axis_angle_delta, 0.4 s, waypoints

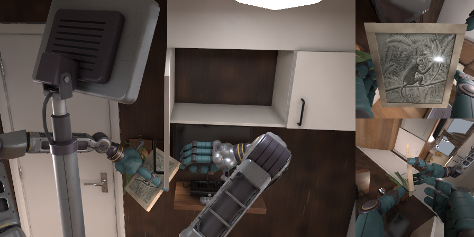R 704 -263 1413, 25 89 -39, -43 46 77, 63, tips 0 -47 232, 37 44 234, 0 44 234, -37 44 234. L 772 -69 1292, 41 -58 -71, -78 -62 5, 202, tips 0 134 222, 37 -131 225, 0 -131 225, -37 -131 225. Camera -634 -286 2128, 94 6 -34, 7 -100 1

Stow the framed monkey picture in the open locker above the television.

right position: 1.8 3.9 -2.6; rotation: 0.83 -0.08 0.55 2.0; gripper: 4.7; thumb: 0.0 0.8 0.0; index: 0.0 -0.8 0.0; middle: 0.0 -0.8 0.0; ring: 0.0 -0.8 0.0
left position: 0.0 0.0 0.1; thumb: 0.0 -1.8 0.8; index: 0.0 1.0 0.4; middle: 0.0 1.0 0.4; ring: 0.0 1.1 0.4
